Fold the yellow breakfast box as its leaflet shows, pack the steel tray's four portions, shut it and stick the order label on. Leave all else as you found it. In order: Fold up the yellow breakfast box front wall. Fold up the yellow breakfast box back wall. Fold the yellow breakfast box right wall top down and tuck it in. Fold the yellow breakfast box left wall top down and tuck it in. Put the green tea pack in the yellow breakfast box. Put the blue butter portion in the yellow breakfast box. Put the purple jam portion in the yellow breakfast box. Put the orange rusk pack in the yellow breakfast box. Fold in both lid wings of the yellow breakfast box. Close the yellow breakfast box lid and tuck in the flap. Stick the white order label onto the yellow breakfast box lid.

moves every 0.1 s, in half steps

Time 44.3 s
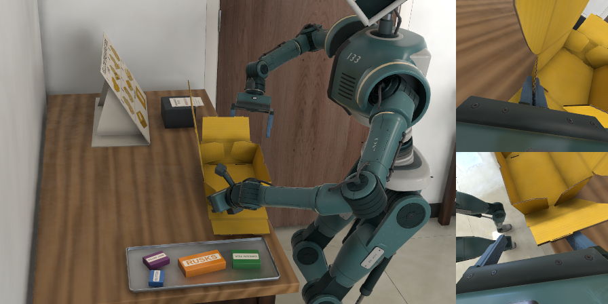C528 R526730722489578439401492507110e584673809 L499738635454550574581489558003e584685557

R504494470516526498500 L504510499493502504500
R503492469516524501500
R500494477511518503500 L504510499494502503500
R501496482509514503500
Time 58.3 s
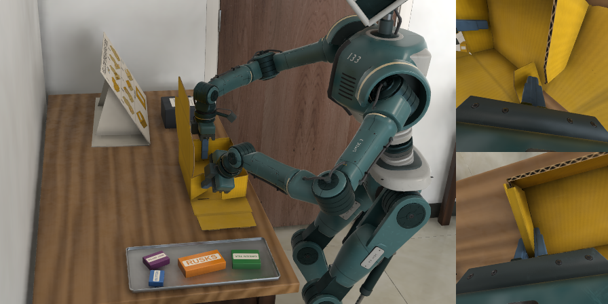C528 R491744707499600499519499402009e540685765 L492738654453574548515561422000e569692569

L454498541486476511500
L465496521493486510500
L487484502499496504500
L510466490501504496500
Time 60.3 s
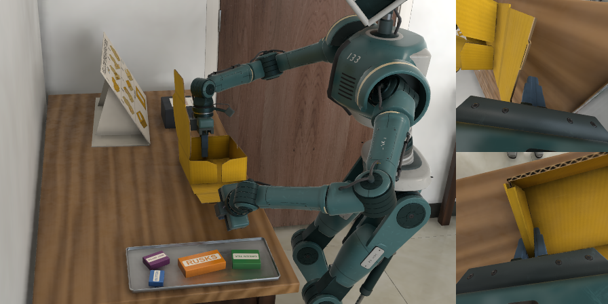C528 R491743708504598480518480404009e544687770 L506740616474569567526572436000e589682554

R499502499507500501500 L484488576506516503500
R500506497514500503500 L486476568491516497500
R500506497517500503500 L491466555479516493500
R504508496517500503500 L492464545470514493500
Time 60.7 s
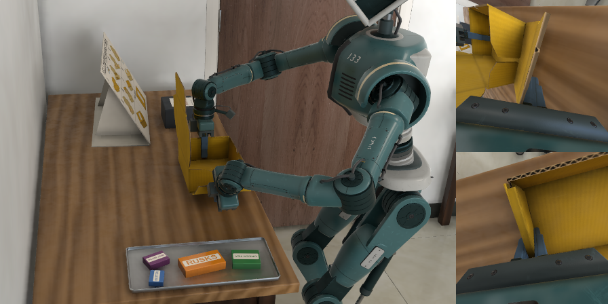C528 R490743708502599489518489402009e542687768 L503735630482572568518570431000e579684559

R504510493517498503500 L492472534470510493500
R503510494516498501500 L495482523475506495500
R503510497511498500500 L497492509484504496500
L499496501
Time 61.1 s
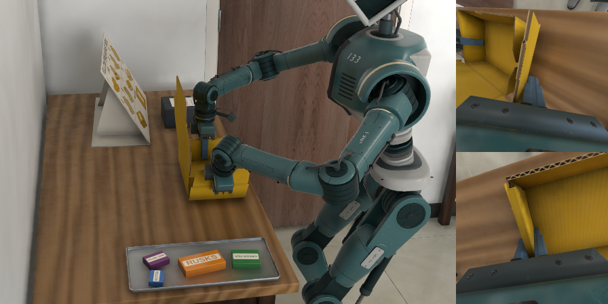C528 R490744707499600500518500402009e540686765 L502731635489583554516555418000e570681562

L499500499
hold
L500498503497500500540
L499490510479502496540
L494478520459502490540
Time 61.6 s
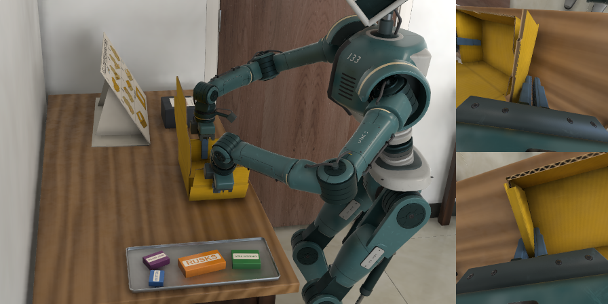C528 R490744707499600500518500402009e540686764 L502730636490587549516550415009e567680564

L489470534446502489540
L488470547445500491532
L488484555449500492500
L489504557456500493500
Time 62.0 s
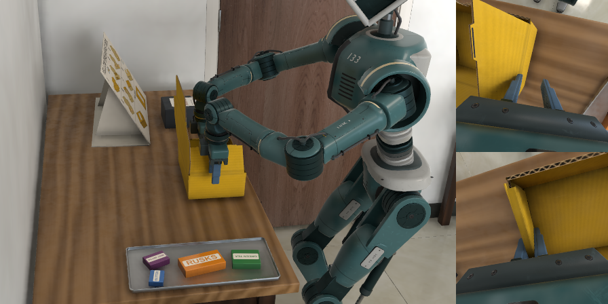C528 R490744708499600499518499402009e540686765 L500725643498599511519511402043e549674580

L492534557476502496500
L495562537
L499570513
L500566503500500500500
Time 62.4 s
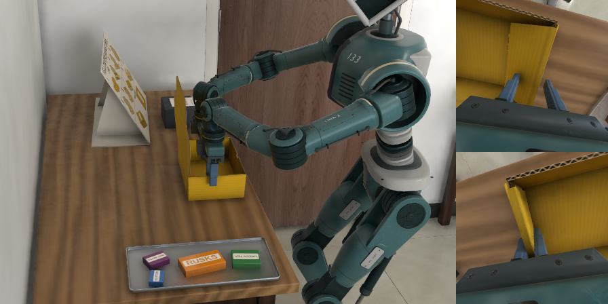C528 R490744708499600500518500402009e540686764 L499734651500600500518500402050e544676591

L501554499
L501538496
L501520496
hold
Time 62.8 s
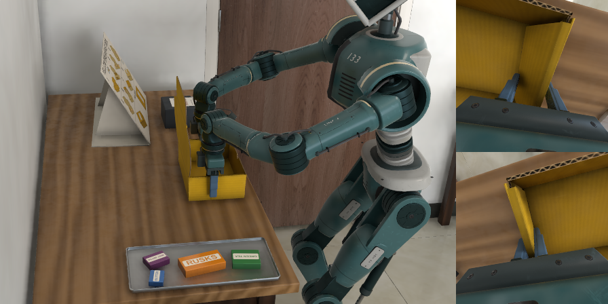C528 R490744707499600500518500402009e540686764 L499742651500600500518500402050e544679592

hold
L499502499
L499502499500500500460
L500502494500500500460
L500502489500500500460
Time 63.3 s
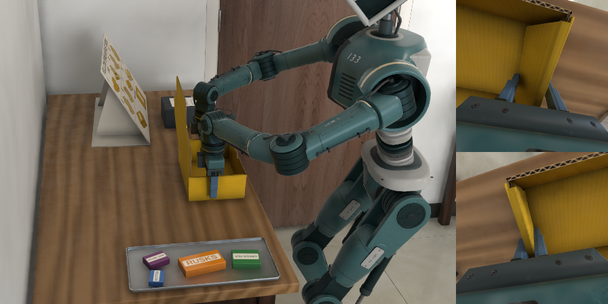C528 R490744707499600500518500402009e540686764 L499743651500600500518500402050e545680591

L500502486
L501500487
R503510500
L499500496499500499464
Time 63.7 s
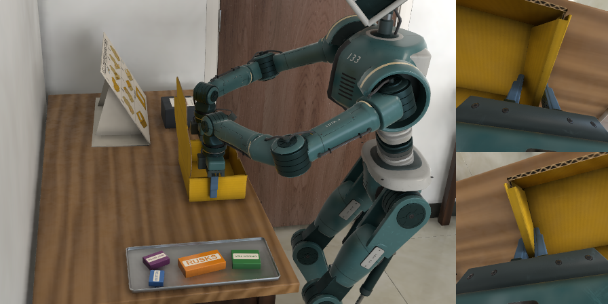C528 R491744706499600499519499402009e540686764 L499743649500600501518501402029e546679590

hold
hold
L500504494
hold
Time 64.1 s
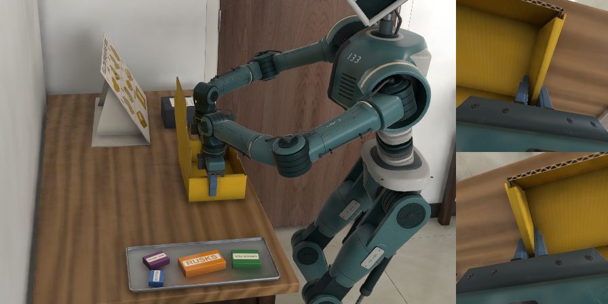C528 R491744707499600500518500402009e540686764 L499742648500600501518501402009e546679589

L499510501
L499516504
L499524504
L499530504500500500497
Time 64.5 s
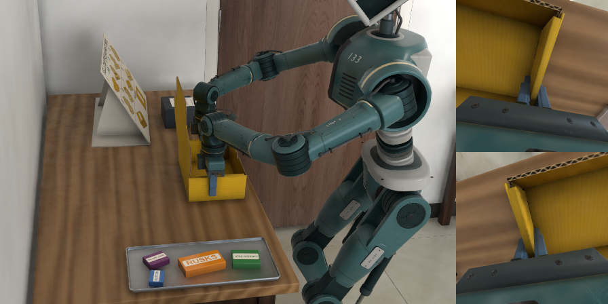C528 R491744707499600500518500402009e540686764 L499742648500600500518500402009e545679590

L499536504
L500540503
L500540503
hold
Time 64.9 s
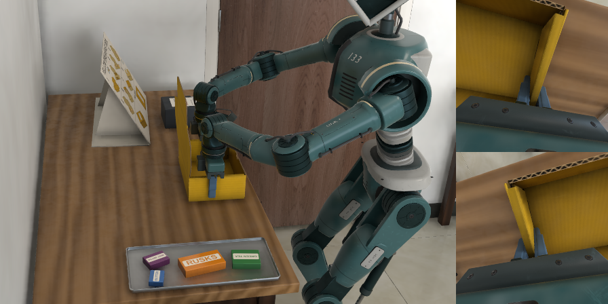C528 R491744707499600500518500402009e540686764 L499744648499600499518500402010e546680590

hold
hold
R501500501 L501510501501500499500
R501488501501500499500e497488506 L501492501500500500500
R501480501 L501482501
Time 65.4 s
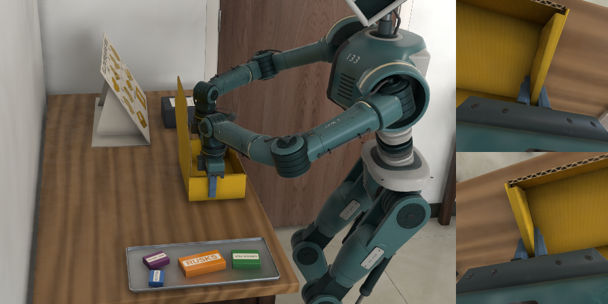C528 R491743707500600500518500402009e540685765 L499744648499600500518500402009e546680589

R500478500500500500500 L500476500
R500490500
hold
R500500500
L500498500
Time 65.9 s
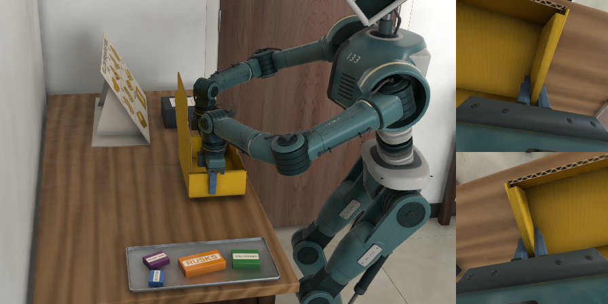C528 R491740707500600500518500402009e539684765 L499740648499600500518500402009e545678589

hold
L500500500
B504502502
B515507509
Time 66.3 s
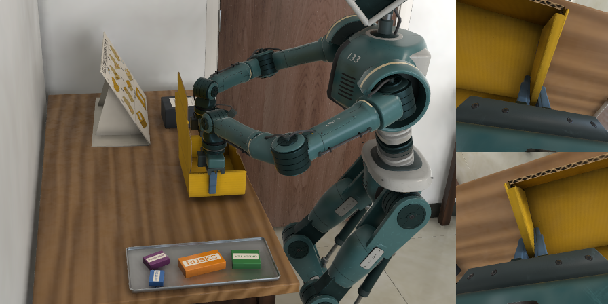C528 R491740707500600500518500402009e539684764 L499740648499600500519500402009e545678589

B530513518
B541518524
B544519525
B538517522
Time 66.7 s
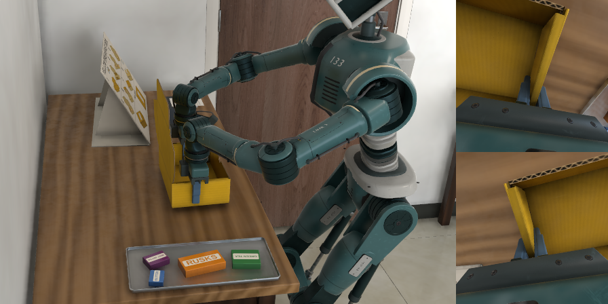C528 R474740690500600500524500403009e518684751 L486741632499600500525500403009e536678576

B526511516
B511504507
hold
hold
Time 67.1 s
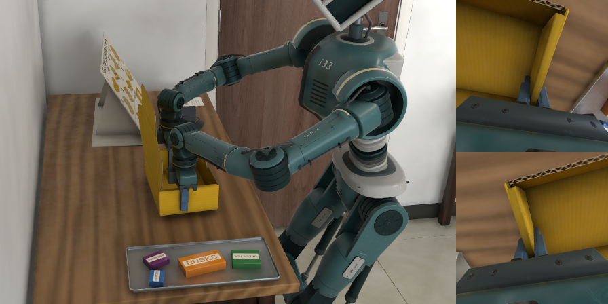C528 R467740683500600500527500404009e509684745 L480740625499600500528500404009e532678570

hold
hold
hold
R504500499 L503500500
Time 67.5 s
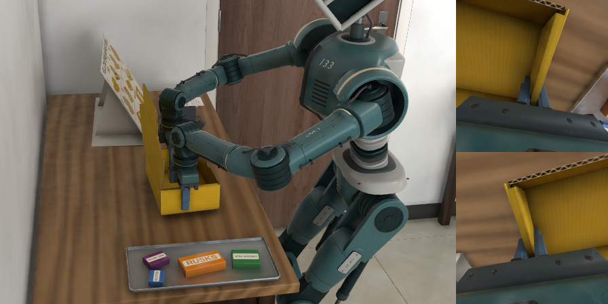C528 R467740683500600500527500404009e510684745 L481740625499600500528500404009e533678571

R520498491500502500500 L514500491500502500500
R541498484500506500500 L528500483500506500500
R559498477500508500500 L542498474500508500500
R565500474500508500500 L548500471500508500500
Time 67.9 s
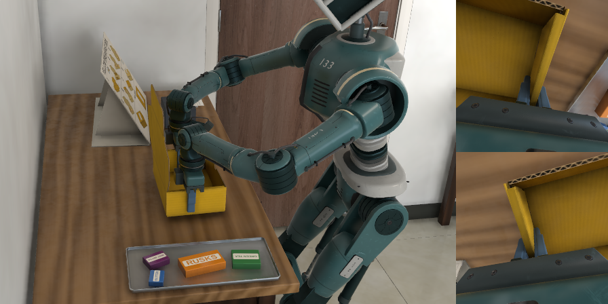C528 R475740680499600500523500403009e511686746 L486740622499600500524500403009e536678565

R545506480 L534508480500506500500
R521514490 L515516490
R506518497 L503518497
R500518500 L500516500
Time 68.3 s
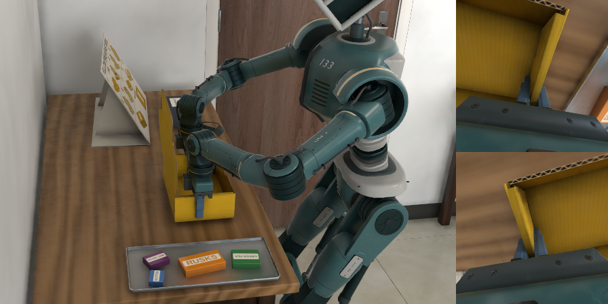C528 R481742677500600500521500402009e512688746 L491743619499600500521500402009e539679561

L500510500
R501504501
hold
R500500500
R500500500500500500531 L500502500500500500531
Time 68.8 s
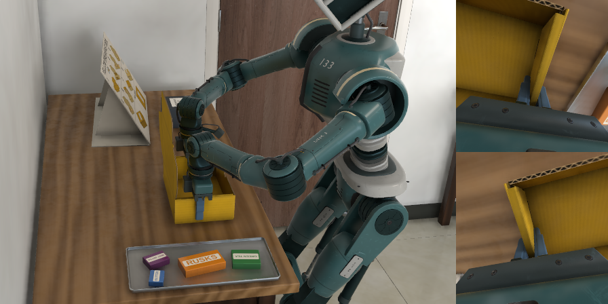C528 R481744677500600500521500402009e512689746 L491744619499600500521500402009e539679562

hold
hold
hold
hold
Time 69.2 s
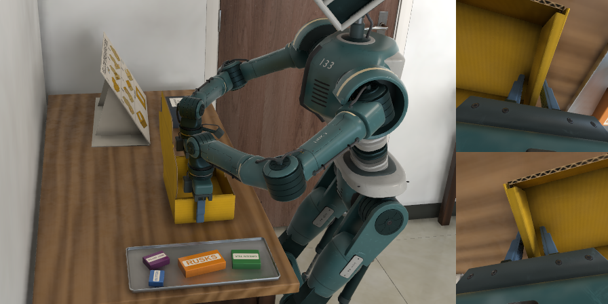C528 R481744677500600500521500402037e512689746 L491744619499600500521500402036e540679562

hold
R500498500 L500498500
R500484500 L500484500
R500462500 L500462500
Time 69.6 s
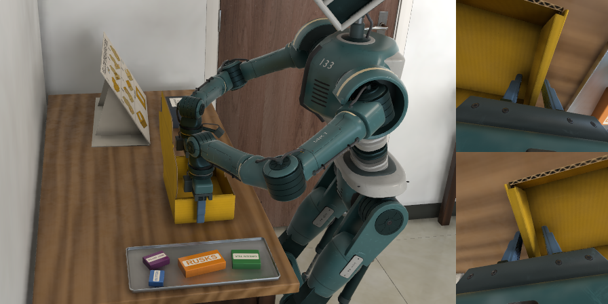C528 R481743677500600500521500402040e512688746 L491744619499600500521500402040e539679562

R500436500 L500436500
R497416503 L500418497
R496408513496500499500e487458516 L507410487
R493416527491500497500 L520418472499502499500
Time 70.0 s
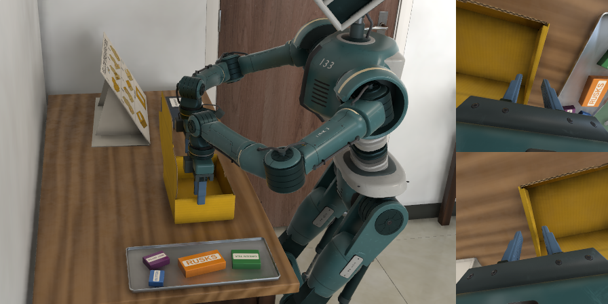C528 R481728678500600499521499402040e510682748 L491729618499600500521500402040e539672559

R488450558480500494500 L538454447499506499500
R481484582470500493500 L553492423501508499500
R479502586469500492500 L560510413501508499500
R482504575473498493500 L563514410501508499500
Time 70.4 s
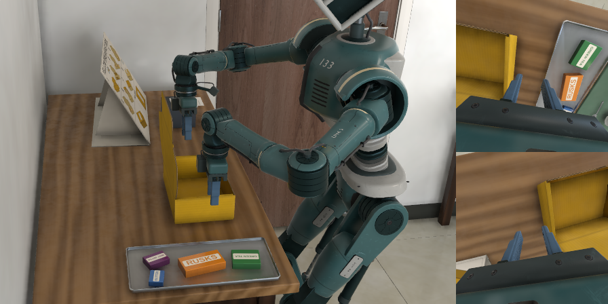C528 R477719691503598482520482404040e518679765 L500721605499600500517500401040e552668547

R489504551482498496500 L562514412500510497500
R493502533489500497500 L562514412499510499500
R496500516 L560512410500508500500
L559516415501508499500
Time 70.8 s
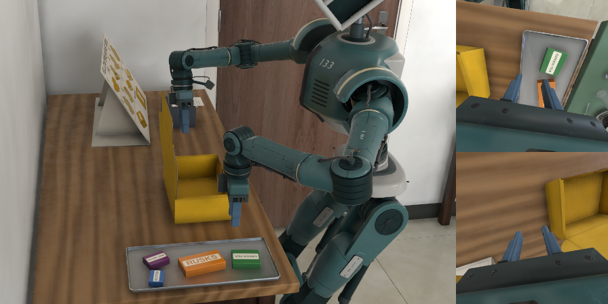C528 R475720702507595470520469407040e523679772 L515724584499600500509500400040e574664536

L545530435500506497500
L529546459499504499500
L513542482
L503530494
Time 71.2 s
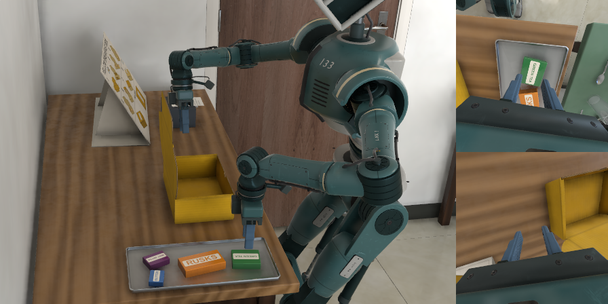C528 R475720702507595470520469407040e523679772 L522731574500600500506500400040e584663533

L500516500
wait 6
R501500501
hold
hold
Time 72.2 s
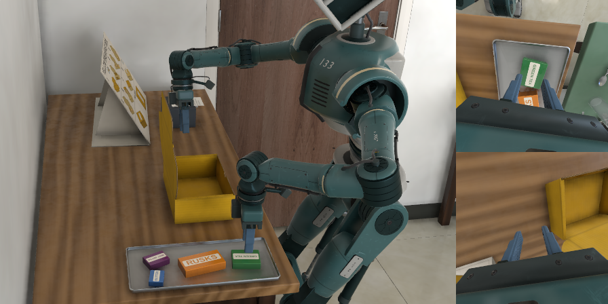C528 R475720702507595470520469407040e523679772 L522734574500600500506500400040e584664534

hold
L500498500500500500536
hold
L500500500
hold
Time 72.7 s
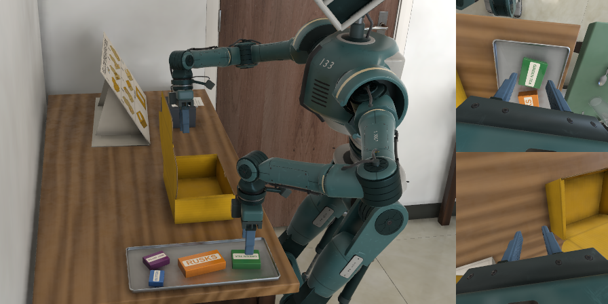C528 R475720702507595470520469407040e523679772 L522734574500600500506500400064e584663534

hold
hold
hold
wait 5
L499508501
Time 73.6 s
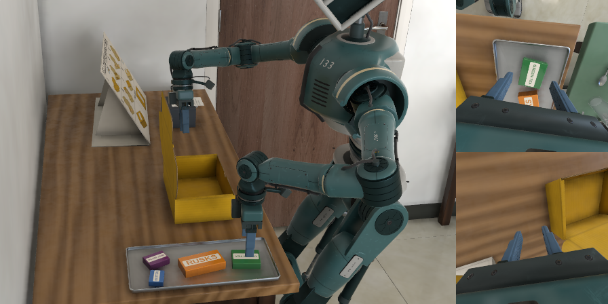C528 R475720702507595470520469407040e523679772 L522734574500600500506500400076e584664534

L496524501
L494538500
L496544499
L500540500
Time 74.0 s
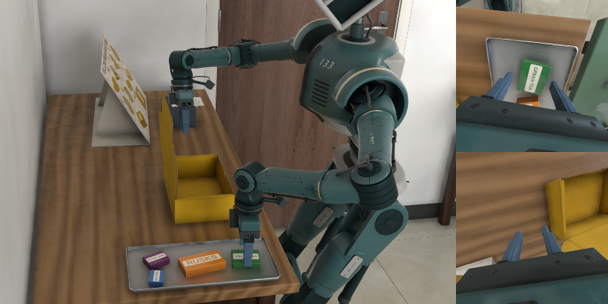C528 R475720702507595470520469407040e523679772 L521742574500600500506500400076e582666534

L500530500
L500518500
hold
hold
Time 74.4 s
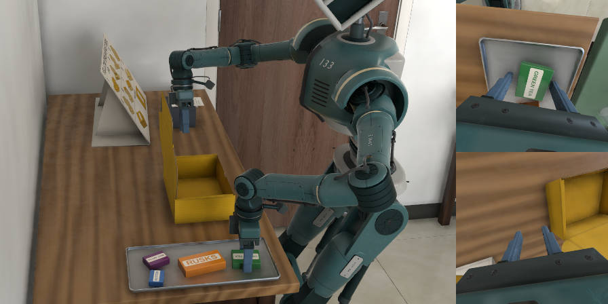C528 R475720702507595470520469407040e523679772 L522746574500600500506500400076e581668535

hold
L500498500500500500497
hold
L500500500500500500497
hold
